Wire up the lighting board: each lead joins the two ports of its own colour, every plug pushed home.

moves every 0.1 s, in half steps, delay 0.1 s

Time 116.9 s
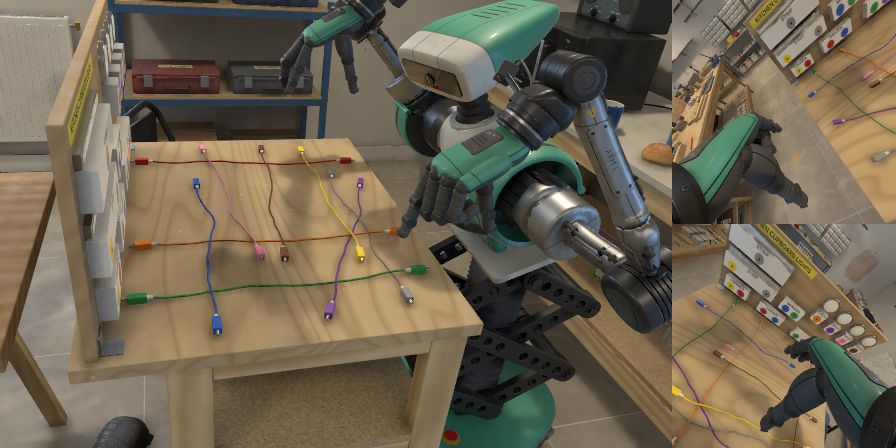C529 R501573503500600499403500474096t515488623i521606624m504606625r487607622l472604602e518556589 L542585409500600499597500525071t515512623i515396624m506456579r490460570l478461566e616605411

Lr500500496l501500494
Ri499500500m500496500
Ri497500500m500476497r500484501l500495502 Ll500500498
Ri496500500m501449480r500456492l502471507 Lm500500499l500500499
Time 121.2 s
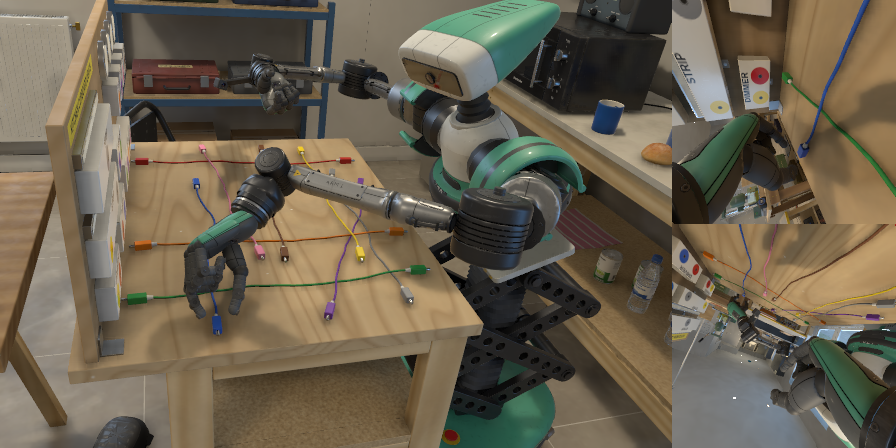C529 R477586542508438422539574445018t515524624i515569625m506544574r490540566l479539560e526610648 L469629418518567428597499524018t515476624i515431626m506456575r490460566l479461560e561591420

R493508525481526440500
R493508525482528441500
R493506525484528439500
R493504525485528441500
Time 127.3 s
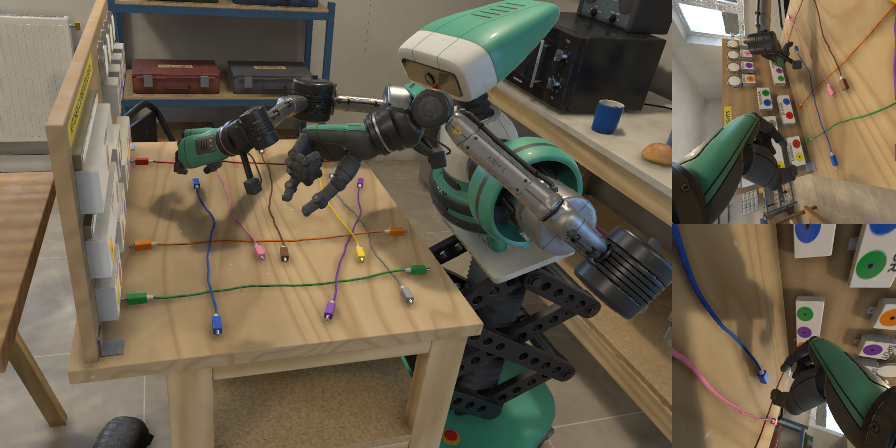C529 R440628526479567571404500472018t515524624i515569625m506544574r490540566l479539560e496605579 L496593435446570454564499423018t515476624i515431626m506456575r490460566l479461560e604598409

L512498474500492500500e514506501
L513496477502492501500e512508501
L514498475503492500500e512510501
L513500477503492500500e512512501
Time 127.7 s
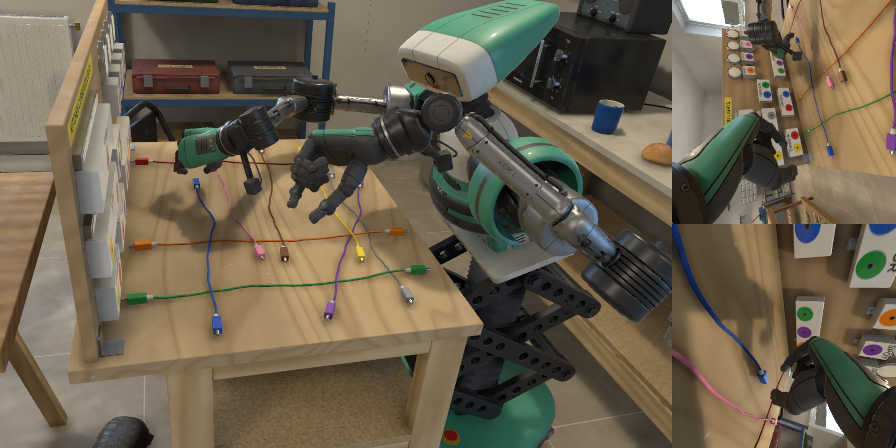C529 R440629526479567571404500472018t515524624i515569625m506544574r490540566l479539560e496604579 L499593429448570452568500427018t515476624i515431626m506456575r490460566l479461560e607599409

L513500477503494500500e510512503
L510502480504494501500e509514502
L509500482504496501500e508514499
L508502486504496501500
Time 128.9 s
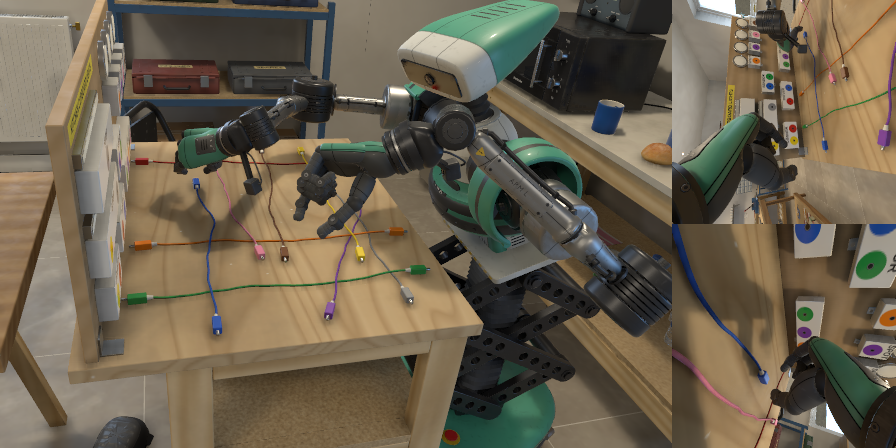C529 R440628526479567571404500472018t515524624i515569625m506544574r490540566l479539560e496605579 L501594424449574456571507430018t515476624i515431626m506456575r490460566l479461560e609604409

L488502521502508501500e459538494
L488500526500508500500e481502498
L483504532498510499500e472504496
Re498498499 L478502541497512500500e436544491
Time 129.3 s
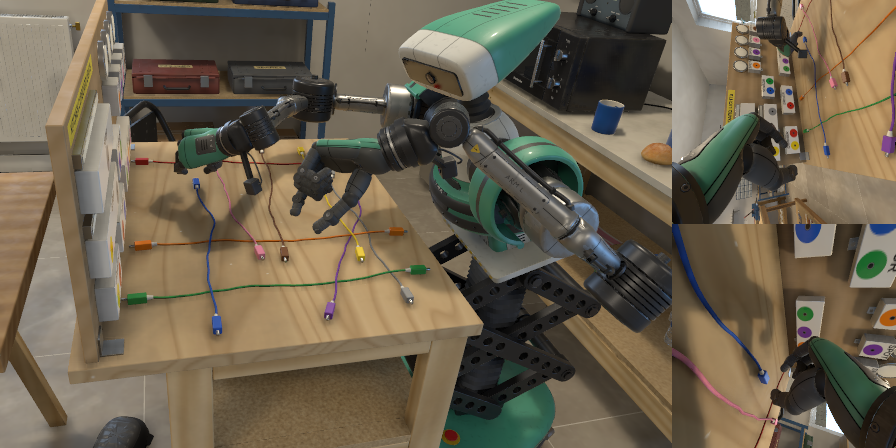C529 R440629526479567571404500472018t515524624i515569625m506544574r490540566l479539560e497604579 L500594427448574457569507428018t515476624i515431626m506456575r490460566l479461560e609603409

Re498500499 L476504550497514500500e433544491
Re498502499 L476508554497516500500e432546493
Re498502499 L478506551497516500500e436542494
Re498502499 L485502539496512502500e450534496
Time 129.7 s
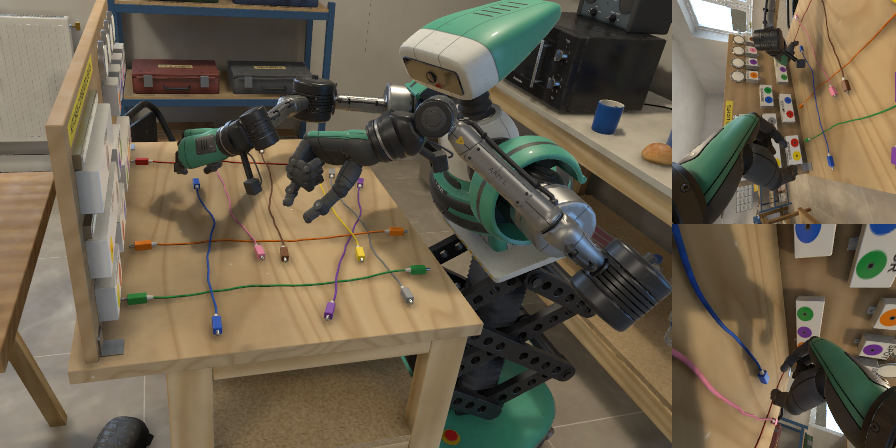C529 R440629526479567571404500472018t515524624i515569625m506544574r490540566l479539560e497604579 L496595435445573460563505423018t515476624i515431626m506456575r490460566l479461560e603603409

Re498502499 L492496527496508502500e464526497
Re498502499 L496498522496506502500e468520498
Re499494502 L495498519494506501500e497484500
Re500494500 L495498516494504501500e476514499
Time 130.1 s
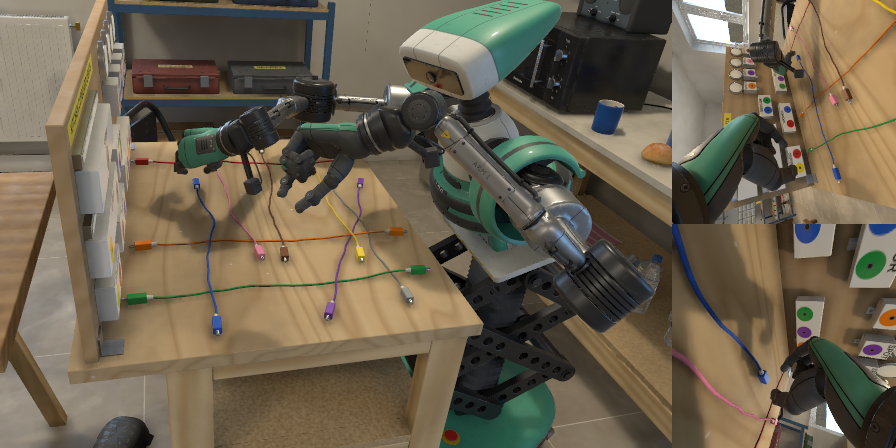C529 R440629526479567571404500472018t515524624i515569625m506544574r490540566l479539560e497604579 L493595441443572461559502419018t515476624i515430626m506456575r490460566l479461560e598603408

L497496513e477516500
L496502512498502499500
L498492509497502500500
L501498508497502500500
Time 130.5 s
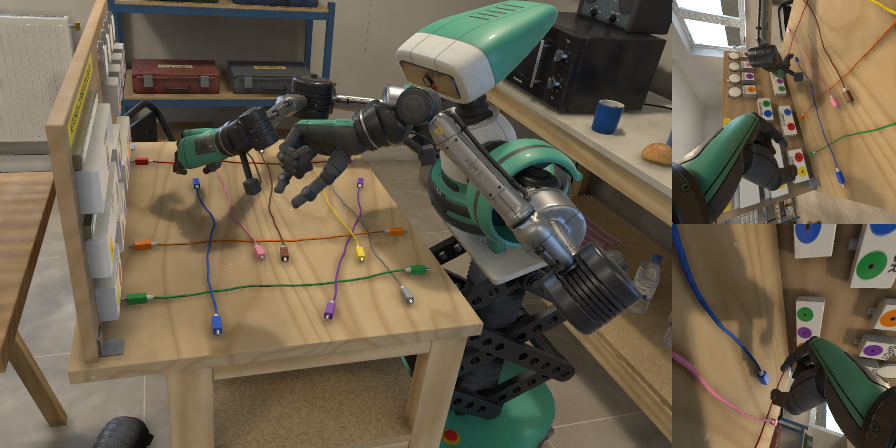C529 R440628526479567571404500472018t515524624i515569625m506544574r490540566l479539560e496604579 L492594443442571460557501418018t515476624i515431626m506456575r490460566l479461560e594604408

hold
hold
hold
hold
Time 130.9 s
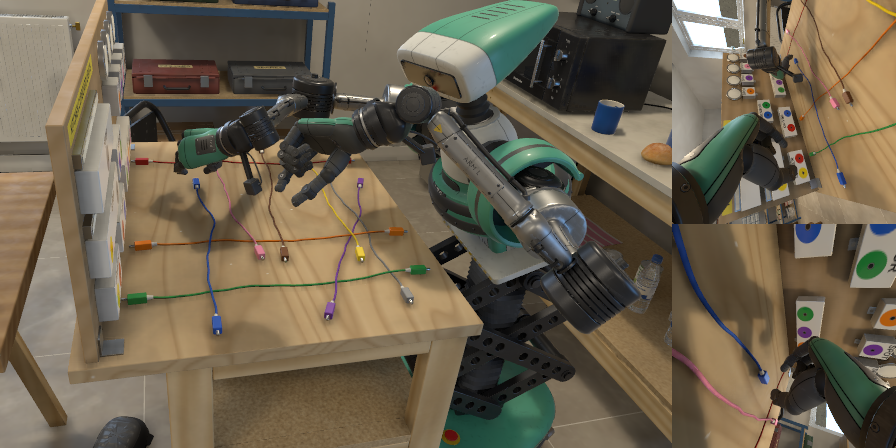C529 R440629526479567571404500472018t515524624i515569625m506544574r490540566l479539560e496604579 L492594444442571460557500418018t515476624i515431626m506456575r490460566l479461560e594604408

L509502505506502499500
L517506508513506500500
L530514513526508500500
L541518519536510500500
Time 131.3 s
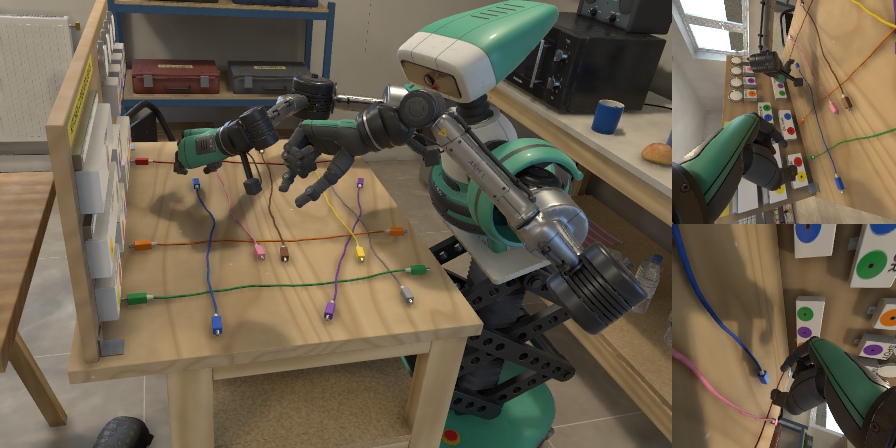C529 R440629526479567571404500472018t515524624i515569625m506544574r490540566l479539560e496604579 L494595445441573465555505417018t515476624i515430626m506456575r490460566l479461560e596605408

L553526526547514498500
L564530532557518498500e602514516
Re498502499 L570536534562520498500e603530524
L571538535567520499500e595548528
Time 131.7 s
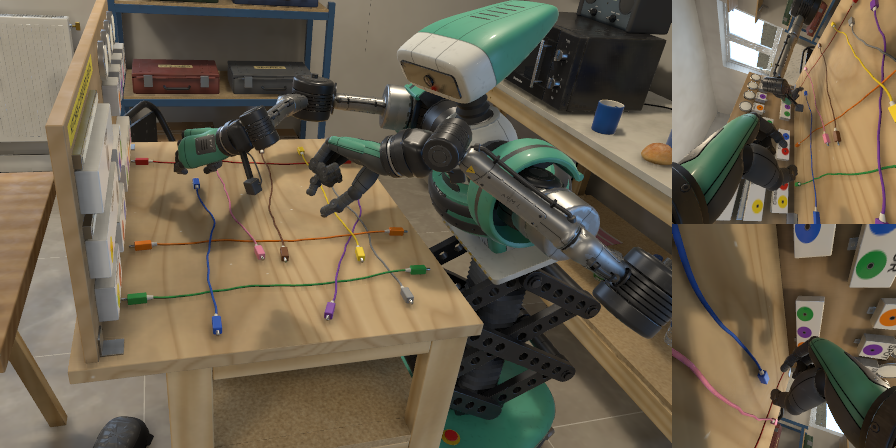C529 R440629526479567571404500472018t515524624i515569625m506544574r490540566l479539560e496604579 L507602453440580502545536418018t515476624i515430626m506456575r490460566l479461560e618608411

Re501500498 L570536537568520500500e581562532
L566534536567518499500e567574537
L551520532565518497500e542572530
L532508527562516495500e521566522
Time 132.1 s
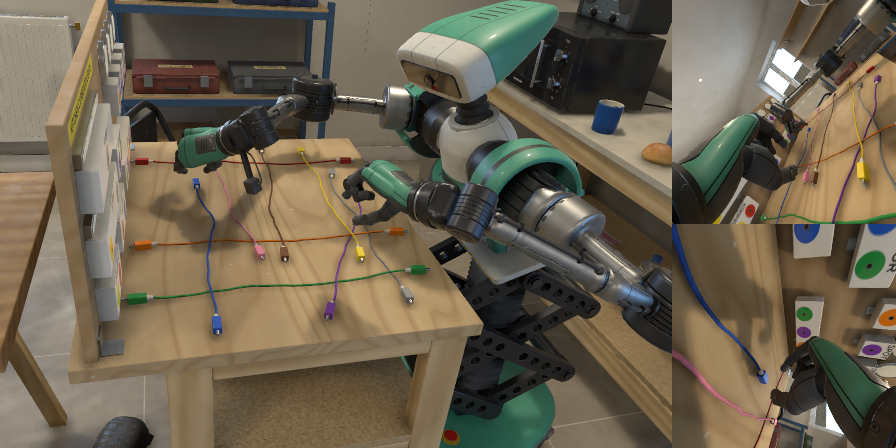C529 R440629526479567571404500472018t515524624i515569625m506544574r490540566l479539560e496604579 L520608461444570544537569437018t515476624i515430626m506456575r490460566l479461560e632621418

L503484520558510494500e489550507
L479464514553506490500e471534492
L455440506549502490500e447514477
L440426499545498487500e429502471
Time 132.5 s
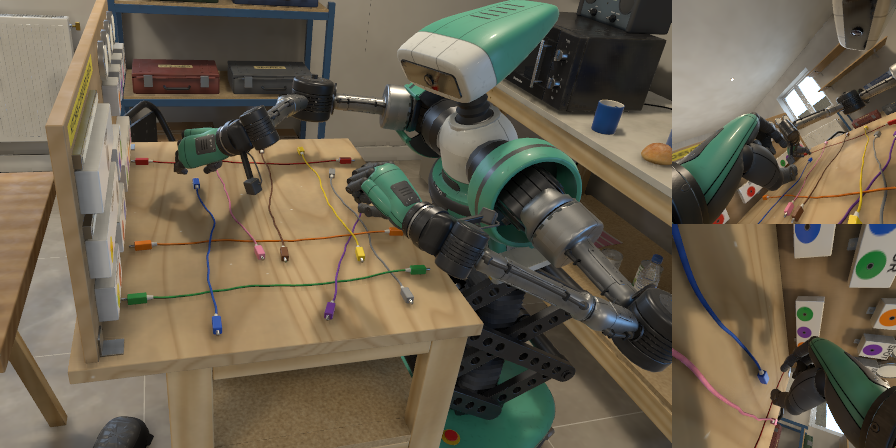C529 R440628526479567571404500472018t515524624i515569625m506544574r490540566l479539560e496604579 L519603465450554568538584462018t515476624i515430626m506456575r490460566l479461560e630628419

L432420496541496486500e424502471
L433418499538496487500e426500475
L437424499536496490500e429494481
L440428499533494490500e434490484
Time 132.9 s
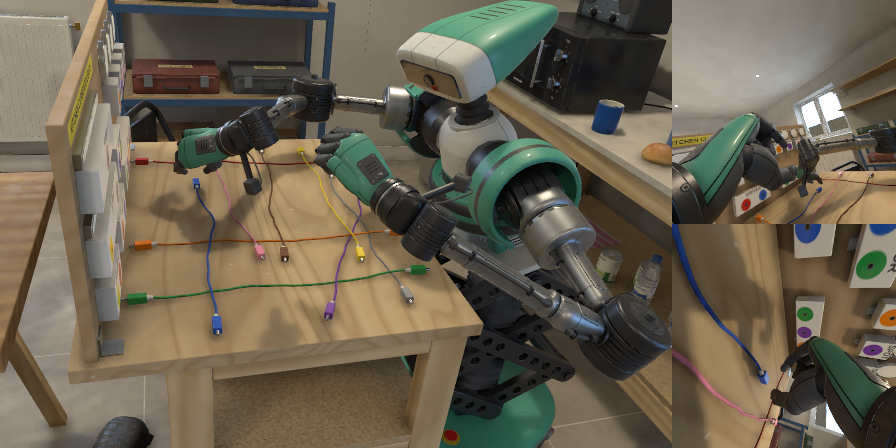C529 R440629526479567571404500472018t515524624i515569625m506544574r490540566l479539560e496604579 L506586465452538580547587487018t515476624i515430626m506456575r490460566l479461560e615628413

L443434499531494489500e439488488
L444438497529494489500e446478488
L444442497524492488500e452472490
L449454494515488484500e463460492
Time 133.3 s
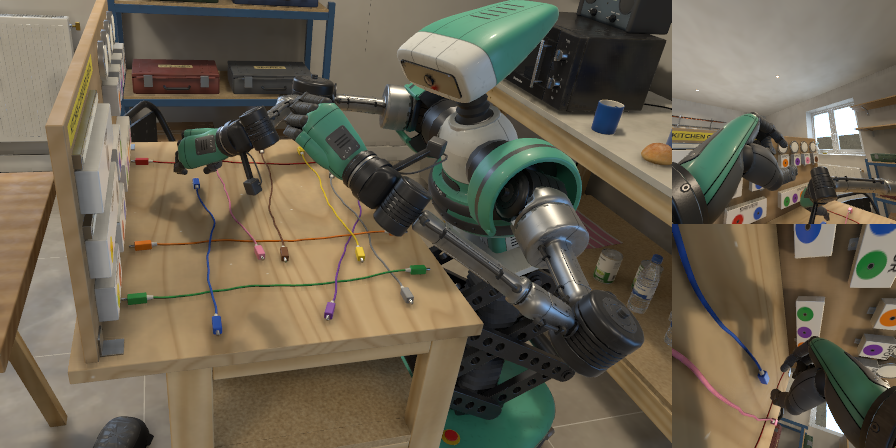C529 R440629526479567571404500472018t515524624i515569625m506544574r490540566l479539560e496604579 L493572464451523584555583509018t515476624i515430626m506456575r490460566l479461560e600623409

L456466489503484482500e478450493
L466488481486480479500e495442494
L475508473470478474500
L483528467456474471500
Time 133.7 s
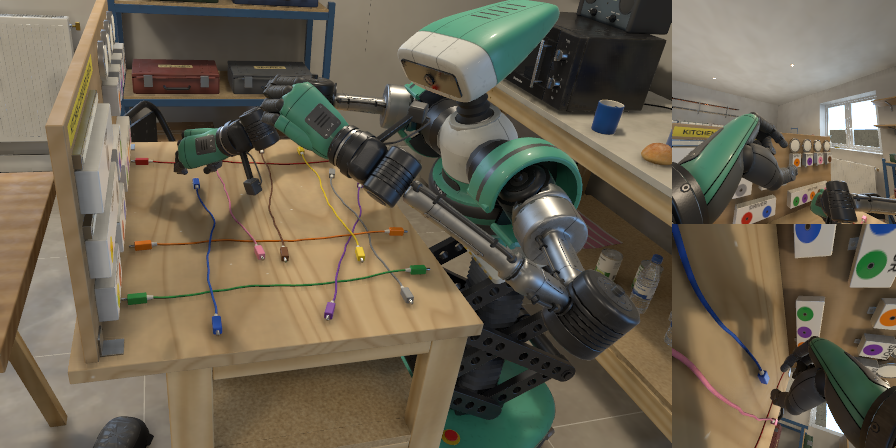C529 R440629526479567571404500472018t515524624i515569625m506544574r490540566l479539560e496604579 L486569461446532578563576513018t515476624i515430626m506456575r490460566l479461560e597616408

L488540463449472471500
L489548461446472468500
L488550463444472467500
L487550465442472468500
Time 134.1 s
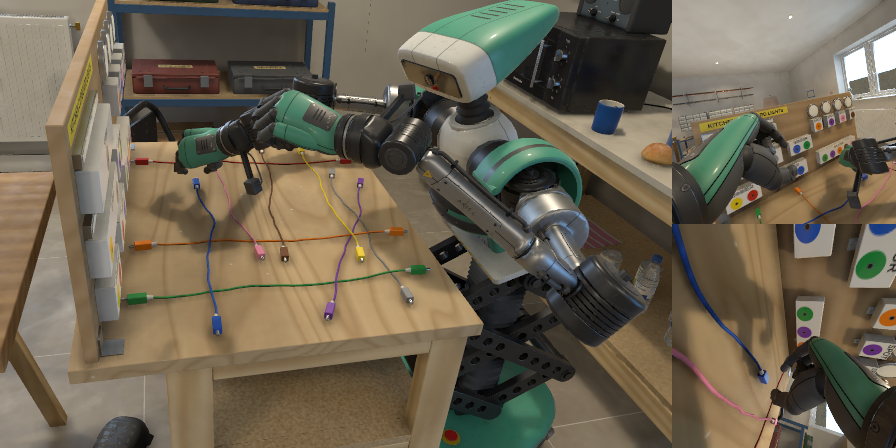C529 R440628526479567571404500472018t515524624i515569625m506544574r490540566l479539560e496604579 L484578451444566551577564503018t515476624i515430626m506456575r490460566l479461560e597609408

L487550465442472468500
L485552463443472469500
L485554463443472469500
L485554463443474469500
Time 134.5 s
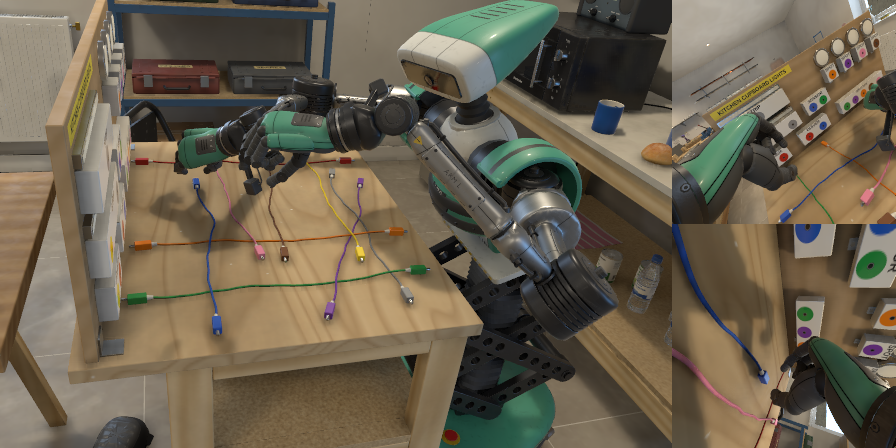C529 R440629526479567571404500472018t515524624i515569625m506544574r490540566l479539560e496604579 L481591441458591506591542499018t515476624i515430626m506456575r490460566l479461560e585608409

L484554465442474468500
L484558465443474466500
L484560465443472466500
L483562464443474469500e447484520
